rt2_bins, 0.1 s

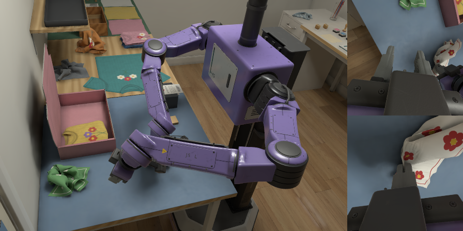R 403 120 39, 0 -15 -99, -2 -99 15, 2. L 572 263 197, 24 -43 -87, -57 -79 22, 40. Base. Camera 631 825 896, -28 -71 -64, -95 31 7

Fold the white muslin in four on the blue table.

0 128 128 128 128 128 128 222 128 128 128 128 128 128 146 128 128 128
